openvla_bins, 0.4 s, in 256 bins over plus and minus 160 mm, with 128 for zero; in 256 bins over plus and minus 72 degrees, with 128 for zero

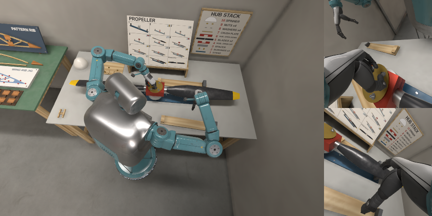R 230 -50 1067, -4 47 88, 31 -83 46, 96, tips 15 -22 118, 21 115 118, 4 117 120. L -88 -164 1225, -3 47 88, -83 -50 24, 13, tips 17 -27 106, 17 -66 108, 7 -43 74. Base. Camera 1199, 4 -47 -88

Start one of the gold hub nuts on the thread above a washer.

128 128 128 128 128 128 255 128 128 128 128 128 128 128 128 128 88 80 109 128 120 114 34 128 128 128 128 128 128 128 128 128 128 128 128
